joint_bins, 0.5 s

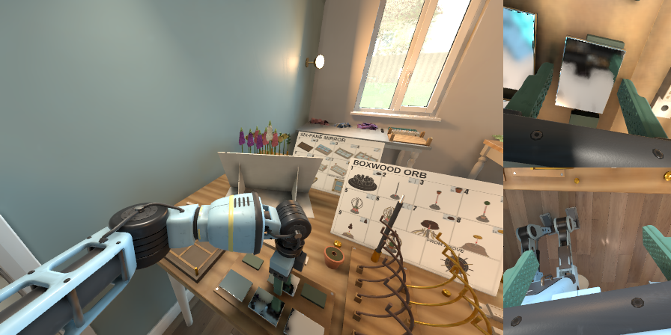R joints 37 129 31 123 142 -95 44, 307 -304 375, 0 0 -100, 0 -100 0, 110. L joints 110 14 -89 82 -100 88 142, 540 29 23, 0 0 -100, 96 -27 0, 69. Torso joints 350. Base. Head 17 26. Camera 221 27 515, 86 26 -44, 29 -96 0

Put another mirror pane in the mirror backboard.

128 128 128 128 128 128 128 255 130 128 129 129 129 130 129 104 128 128 128 128 128 128
